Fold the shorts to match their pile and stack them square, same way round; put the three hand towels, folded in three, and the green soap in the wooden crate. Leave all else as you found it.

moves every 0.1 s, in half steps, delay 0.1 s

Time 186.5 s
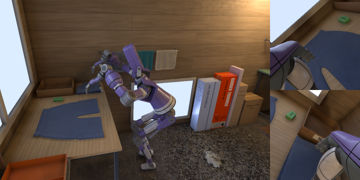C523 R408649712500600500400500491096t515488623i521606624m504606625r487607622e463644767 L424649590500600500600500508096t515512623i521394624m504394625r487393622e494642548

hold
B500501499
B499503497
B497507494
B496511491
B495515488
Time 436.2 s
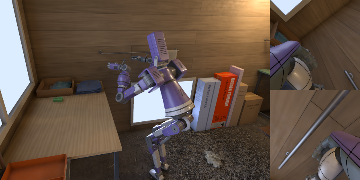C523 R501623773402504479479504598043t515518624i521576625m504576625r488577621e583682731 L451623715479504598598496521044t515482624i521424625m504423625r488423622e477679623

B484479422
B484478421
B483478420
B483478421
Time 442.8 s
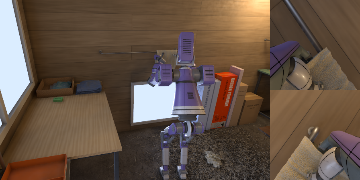C523 R627621824412500548548500588022t515528625i521564626m504565625r488567621e674661718 L580621811548500588588500452025t515474624i521434625m504434625r488436622e551668705

Rt500504500i500494500m500495500r500496500 Lt500496500i500505500m500505500r500506500
Rt500505500i500494500m500495500r500496500 Lt500496500i500505500m500505500r500506500
Rt500505500i500494500m500495500r500496500 Lt500496500i500505500m500505500r500506500
Rt500505500i500494500m500495500r500496500 Lt499496500i500505500m500506500r500506500
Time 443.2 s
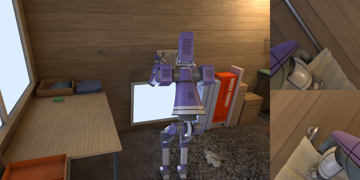C523 R627621824412500548548500588010t515533625i521557626m504559625r488562621e674661718 L580621811548500588588500452014t516470624i521441625m504441625r488443622e551668705

Rt500505500i500493499m500495500r500496500 Lt499496500i500505500m500506500r500506499
Rt500505500i500493498m500494500r500496500 Lt500495500i500506500m500506500r500506499
Rt500507499m500494499r500496500 Lt500495500i500506500m500506500
Rt500503499i500496499m500493499r500496500 Lt500495500i500506499m500506500
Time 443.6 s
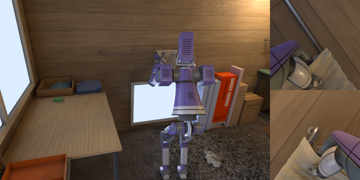C523 R627621824412500548548500588002t515536625i521553626m504554626r488557621e674661718 L580621811548500588588500452003t515465624i521446626m504448626r487451621e551668705

Rt501512497i499493498m500497498r500493500 Lt500493499i500506498
Rt502525491i498485494m501494496r500492500 Lt501491498i499507498m501504498
Rt504537483i497479490m501491494 Lt502477492i498514495m501508496
Rt505539481i498477489m501489494 Lt504466484i497521490m502511493
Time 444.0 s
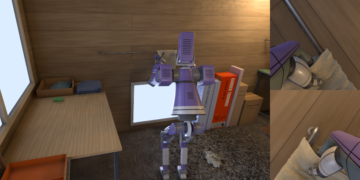C523 R627621824412500548548500588001t515536626i521552626m504552626r488550622e674661718 L580621811548500588588500452001t515465626i522448626m503451627r488453621e551668705

Lt505462482i497523489m501512493
Lt505463482
hold
Ri498476489m501488494
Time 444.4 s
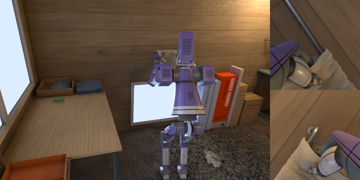C523 R627621824412500548548500588000t515537625i521553626m504552626r488547621e674661718 L580621811548500588588500452000t515464625i522449626m507452626r488453621e551668705

hold
hold
hold
hold
